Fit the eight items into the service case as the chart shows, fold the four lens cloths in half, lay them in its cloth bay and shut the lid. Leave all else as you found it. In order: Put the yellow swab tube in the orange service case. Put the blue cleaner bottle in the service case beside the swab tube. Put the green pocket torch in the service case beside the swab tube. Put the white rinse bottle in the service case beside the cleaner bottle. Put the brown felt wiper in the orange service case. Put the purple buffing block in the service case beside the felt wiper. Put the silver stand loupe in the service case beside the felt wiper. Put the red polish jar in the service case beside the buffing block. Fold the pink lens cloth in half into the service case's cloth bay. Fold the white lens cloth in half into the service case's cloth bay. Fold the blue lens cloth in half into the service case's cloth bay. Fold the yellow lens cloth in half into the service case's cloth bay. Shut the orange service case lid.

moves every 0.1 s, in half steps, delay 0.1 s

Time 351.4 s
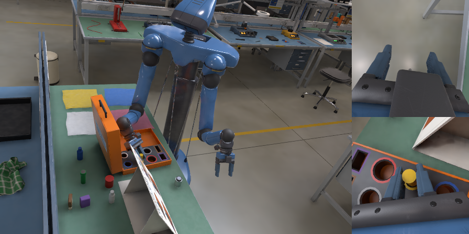C534 R509776541559570460445499417025e488761639 L625773528510588454402500479071e605771615

hold
R501508502
R501506502503500501517
hold
hold
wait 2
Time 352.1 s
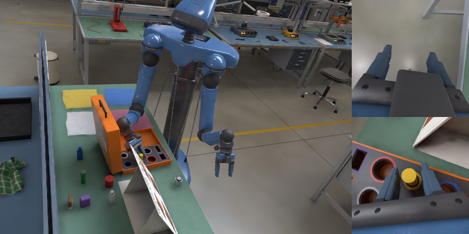C534 R509777541559571461445500417042e488761639 L625773527510589455402500479071e605771615

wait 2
R493490504
R486480508
R477466516
R467452527497502499505
R461442540494504497500
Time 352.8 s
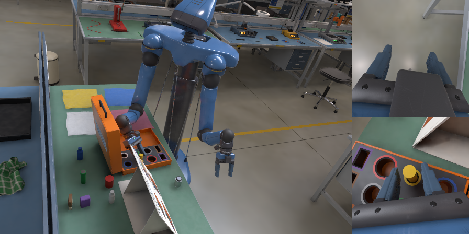C534 R507773543559571461445500417042e487761639 L625773527510589455402500479071e605771615

R458438551491506496508
R458438555489508497500
R458438555489508497500
R456438556490508494500
R455440557490510494500
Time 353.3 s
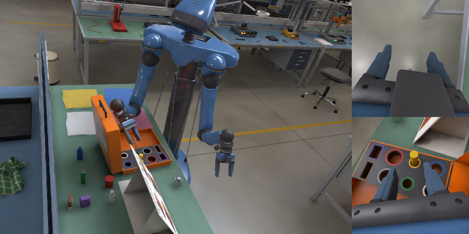C534 R495756557558565451439494421050e482765646 L625773527510589455402500479071e605771615

R456442559488510495500
R456444559488508495500
R454446560487508494500
R451448562487508494500
R449452563488508495500
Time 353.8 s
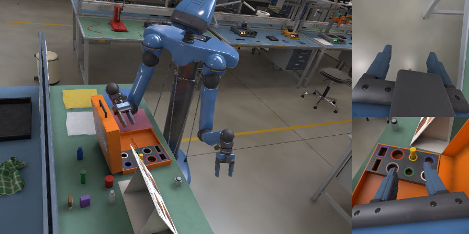C534 R482740573556556439432488428050e476768654 L625773527510589455402500479071e605771615

R447454564488508495500
R444458563487508494500
R439464562489510493500
R431474557490508494500
R426484551491508496500
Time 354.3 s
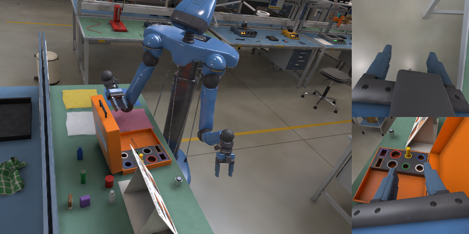C534 R467728590552546428425484436050e468769663 L625773527509589455402500479071e605771615

R418498539494508497500
R414510528495506496500
R413522510499504498500
R414534493502504499500
R419542476504504500500
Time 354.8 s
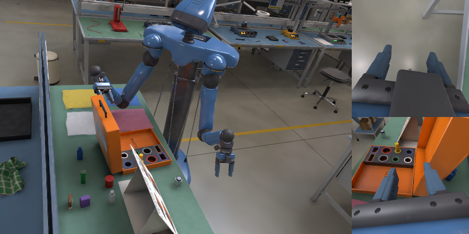C534 R445729600549540423421483441050e460768670 L625773527510589455402500479071e605771615

R426546465507502500500
R432548456508500502500
R438552451509500504500
R446554444511498503500
R453554437513498502500
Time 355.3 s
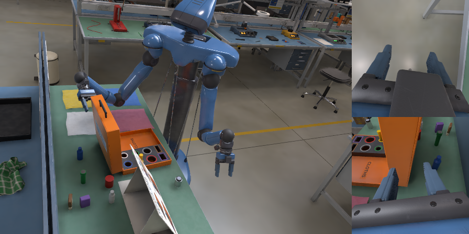C534 R425742590548545425421486441050e453763666 L625773527510589455402500479071e605771615

R464554431513498502500
R473554427514498504500
R484554426514498504500
R494554422514498504500
R502554420514498504500
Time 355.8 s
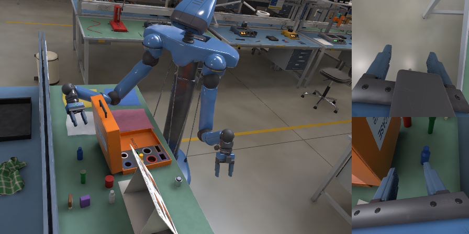C534 R415757572550554432423493437050e447754655 L625773527510589455402500479071e605771615

R507550421514498504500
R508544428514498504500
R510538438511498503500
R509528455506498503500
R505516474504500502500
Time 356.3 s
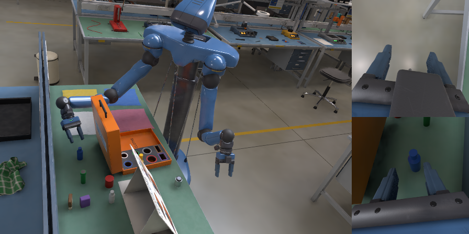C534 R416770553551562441425499434050e444742642 L625773527510589455402500479071e605771615

R504506486
R501500495501500502500
hold
hold
R502502499
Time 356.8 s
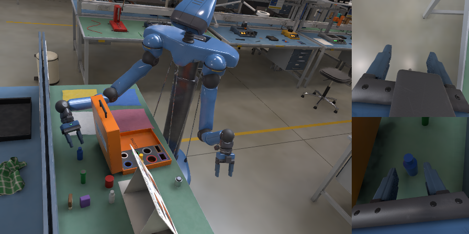C534 R417772549551564443425500434050e444738639 L625773527510589455402500479071e605771615

R504506495
R510510489
R515514486
R518518483
R520520479500500500497
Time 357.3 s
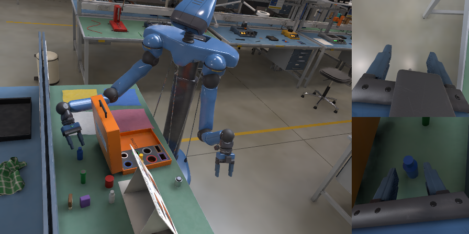C534 R419774547551564443425500434050e445738638 L625773527510589455402500479071e605771615

R518518480
R513516483
R509512488
R506506494
R503502498
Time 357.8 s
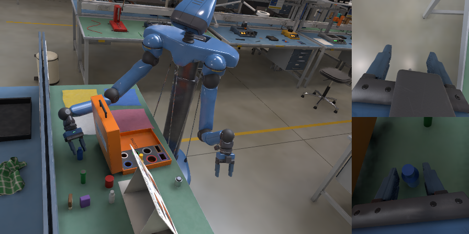C534 R423779542551564443425500433047e447737635 L625773527510589455402500479071e605771615

hold
R500500500500500500496
hold
R500498500500500500496
hold
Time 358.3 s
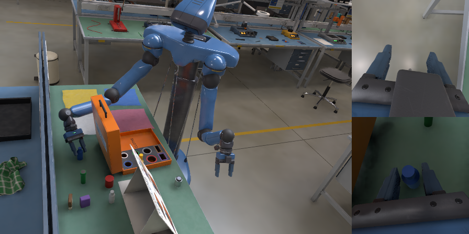C534 R424780541551564443425500433043e447737635 L625773527510589455402500479071e605771615

R500498500500500500496
hold
R500500500500500500496
hold
R498500501500500500496
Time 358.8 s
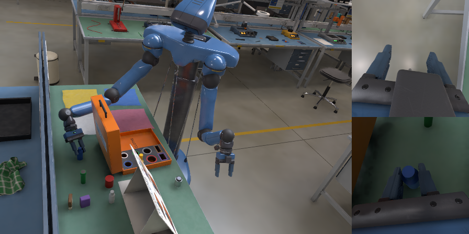C534 R424780541551564443425500433031e447737635 L625773527510589455402500479071e605771615

hold
R500500500500500500496
hold
R500500500500500500505
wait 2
R500490504
R497480511500502500500
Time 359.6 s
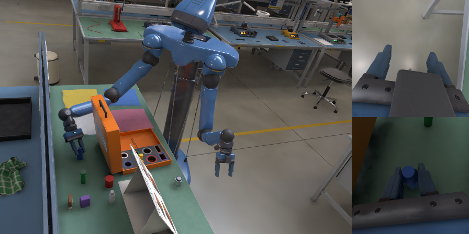C534 R424780541551564443425500433030e447736635 L625773527510589455402500479071e605771615

R492470530497502499500
R491464552494504497500
R490458569492504495500
R489454579492504495500
R488452582492504495500
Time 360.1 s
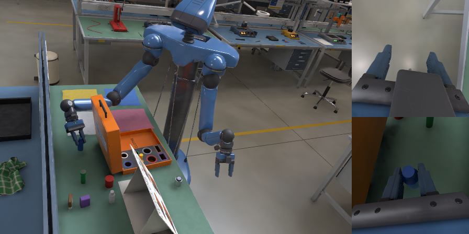C534 R421770554550561438423499436030e449747643 L625773527510589455402500479071e605771615

R490454581491504493500
R494452580491506493500
R498450580491506493500
R505446576490504494500
R512444575490504494500
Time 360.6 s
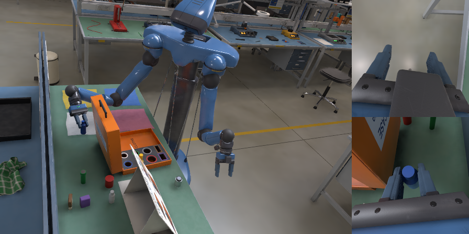C534 R419757576549553431419497441030e450758658 L625773527510589455402500479071e605771615

R519442572490506494500
R529440569491506493500
R540438560491506493500
R549440552491506493500
R561442541492504495500
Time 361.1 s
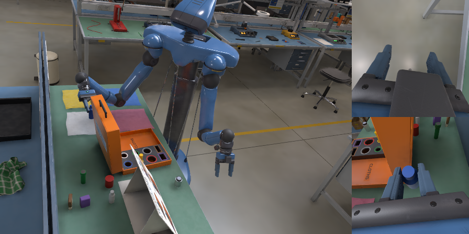C534 R427741595546545423415496447030e454764668 L625773527510589455402500479071e605771615

R571444530495504496500
R580452513
R584462497500500500500
R586476480503498501500
R584488464505498501500
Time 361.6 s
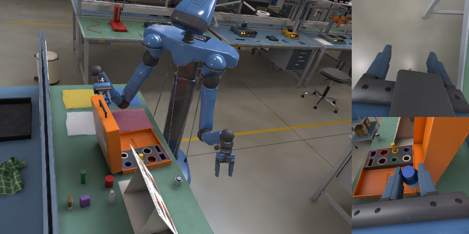C534 R448729599544543421414496450030e461768670 L625773527510589455402500479071e605771615

R578500451508496502500
R572510441508496505500
R565520436508496505500
R556526434508496505500
R550532431508496505500
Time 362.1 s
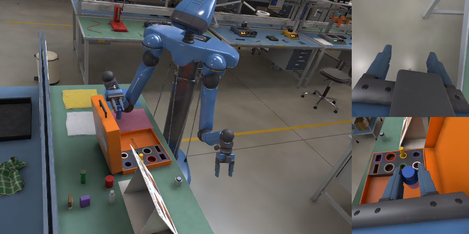C534 R468731584545550426416497446030e469769661 L625773527510589455402500479071e605771615

R546538429508496505500
R542542429508496505500
R539544428508496505500
R534546429506496503500
R532550428505496504500
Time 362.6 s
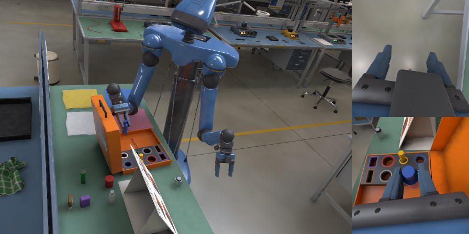C534 R481743564546558433418498443030e477768653 L625773527510589455402500479071e605771615

R529554427505496504500
R527554428504496502500
R524556430504496502500
R521556429505494501500
R518550436
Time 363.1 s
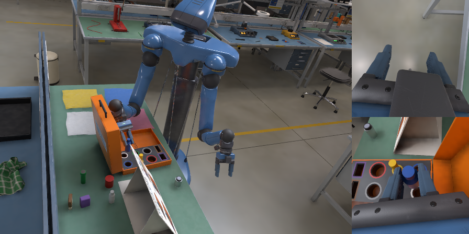C534 R489758544548562438421499439030e482765646 L625773527510589455402500479071e605771615

R514544445503496501500
R510532462
R503516477501500502500
R499506491
R499500498
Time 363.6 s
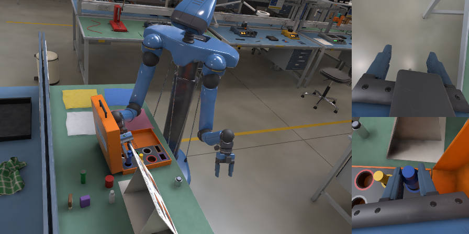C534 R492767533549564441423500437030e483760639 L625773527510589455402500479071e605771615

hold
hold
R500502500
R500506500
R500512500
R498518501
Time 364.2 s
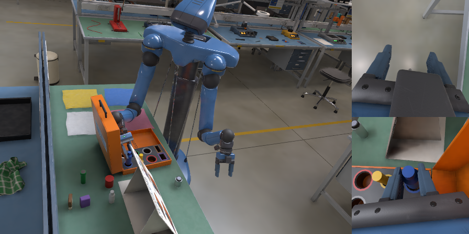C534 R492768533549564441423500437030e483760639 L625773527510589455402500479071e605771615

R498522501
R500522500
R500522500
R501522502
R500520500
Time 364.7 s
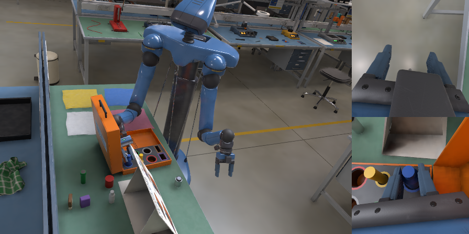C534 R492774533549564441423500437030e484762641 L625773527510589455402500479071e605771615

R500518500
R500512500
R500508500
hold
hold
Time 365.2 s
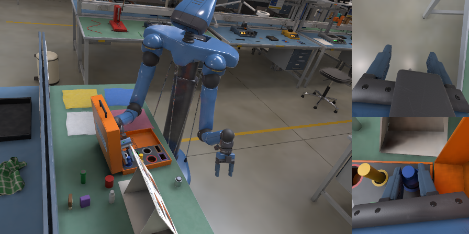C534 R492777533549564440423500437030e484762642 L625773527510589454402500479071e605771615

hold
R500504500
R500502500500500500516
hold
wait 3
R501498502
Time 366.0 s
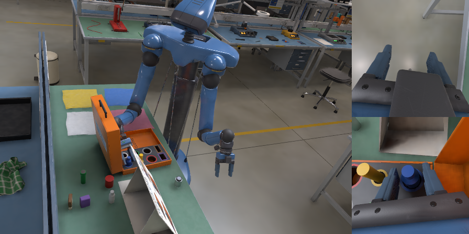C534 R492777533549564440423500437046e484762642 L625773527510589455402500479071e605771615

hold
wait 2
R496492505
R491482512
R484466524
R479454536500498500504
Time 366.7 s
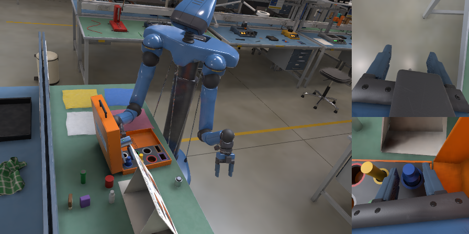C534 R491775535549564440423500437046e484763642 L625773527510589455402500479071e605771615

R485440546499496498500
R498432552498496497507
R506436550
R509446543497496499500
R507462531
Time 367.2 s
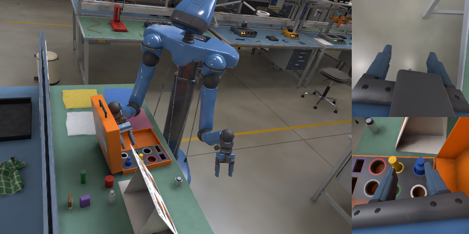C534 R489758547551562440424500435053e482765646 L625773527510589455402500479071e605771615

R504476519499498498500
R502488508
hold
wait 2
R500498500 L501498502
R500492500e500492500 L501492502e499494503
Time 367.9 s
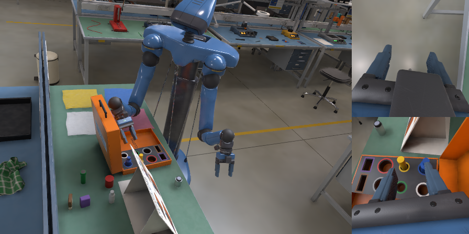C534 R490754551552561441425500434053e481765647 L625773527510589455402500479071e605771615

R501482502e500484500 L500482500e499484503
R501474502e500474500 L500474500e498476501
R501468502e500468500 L500468500e499468503
R500460500e500460500 L500460500e499462503
R500454500e499456498 L500454500e500458500
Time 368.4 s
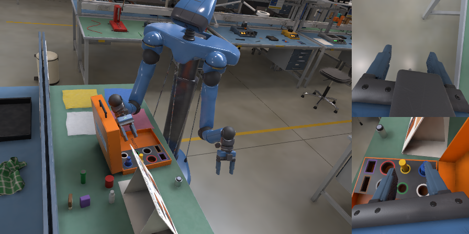C534 R490748551552562441425500434053e481760647 L625767527510589454402500479071e605766614

R500448500e497454495 L498448501e500456496
R500450500e498456497 L498450501e501458497
R500456500e499458498 L500456500e500460500
R500460500e500460500 L500460500e501460502
R500460500e500460500 L501460502e499460503
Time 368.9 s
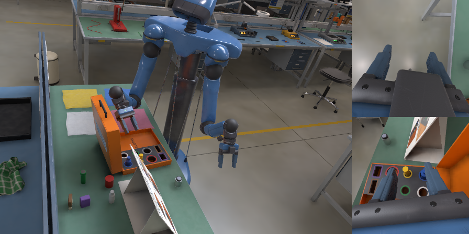C534 R490735551552562441425500434053e481747646 L625754527510588454402500479071e606754614

R501458502e500460500 L501458502e500460500
R499460503e500460500 L500460500e500460500
R500460500e500460500 L500458500e500460500
R500460500e500460500 L500460500e499460503
R500458500e500458500 L500458500e500460500
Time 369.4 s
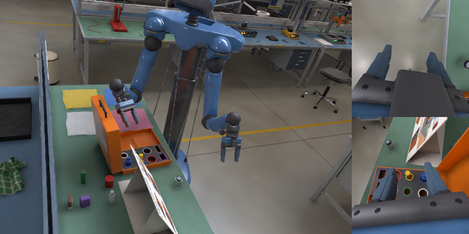C534 R490724551552562441425500434053e481736646 L625743527510589455402500479071e606743614

R500460500e500460500 L500458500e498460501
R500462500e500460500 L500460500e499460503
R501460502e500460500 L500460500e499460503
R501458502e500460500 L500460500e499460503
R500458500e500458500 L500458500e500460500
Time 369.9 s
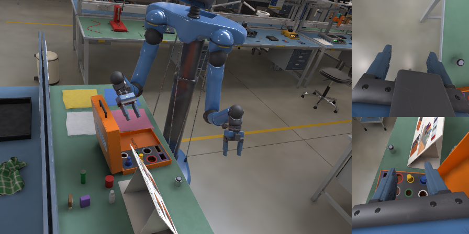C534 R490713551552562441425500434053e481725646 L625732527510589454402500479071e606731614

R500458500e499458498 L501456502e500460500
R498460501e500460500 L501460502e499460503
R498460501e500460500 L500460500e499460503
R500458500e499458498 L500458500e500460500
R500458500e500460500 L500458500e500460500
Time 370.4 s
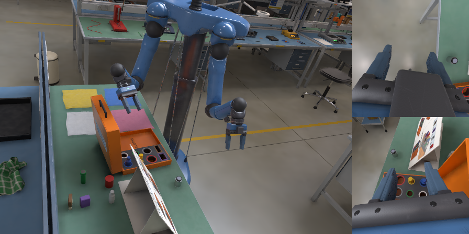C534 R490701551552562441425500434053e481714646 L625720527510589454402500479071e606720614

R501458502e500460500 L500458500e498460501
R501460502e500460500 L500460500e499460503
R500460500e500460500 L500460500e499460503
R500460500e500460500 L501460502e499460503
R500460500e500460500 L500460500e499460503
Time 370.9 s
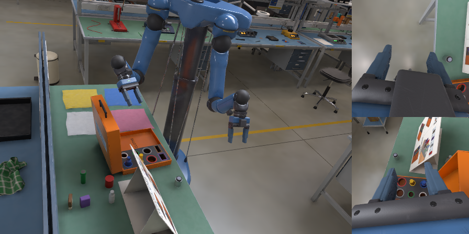C534 R490690551552562441425500434053e481702646 L625709527510589454402500479071e606709614

R500464500e501460502 L500464500e499462505
R501472502e501464506 L500472500e498464508
R501480502e500476504 L501480502e499476505
R500488500e500488500 L501488502e499490503
hold
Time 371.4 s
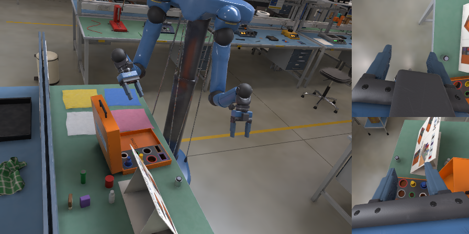C534 R490682551552562441425500434053e481693647 L625700527510589455402500479071e605699615

L499498498
hold
hold
hold
hold
B500503497
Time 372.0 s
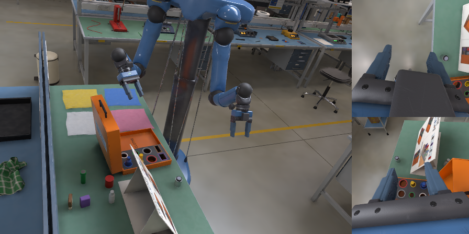C534 R490681551552562441425500434053e481692647 L625700527510589455402500479071e605698615

B500507492
B499511487
B499514483
B499517479
B499521475
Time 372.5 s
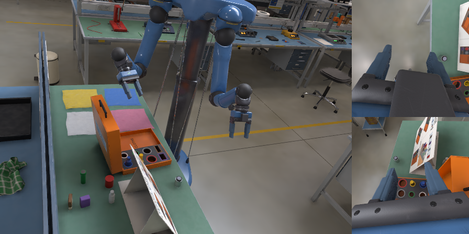C534 R488681552550561439423500437053e484692648 L622700523508589454402500482071e607698611

B498525471
B498528467
B499531464
B499534460
R502500499 B499537456
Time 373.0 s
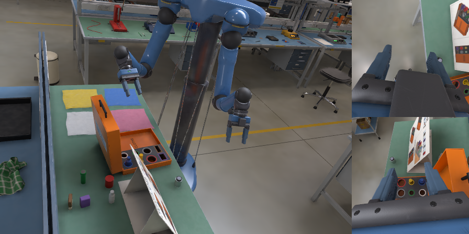C534 R486681556542561433416500446053e493692651 L616700512503589454400500494071e610698601

B498539453
B498542450
B499544447
B499547444
B499549442
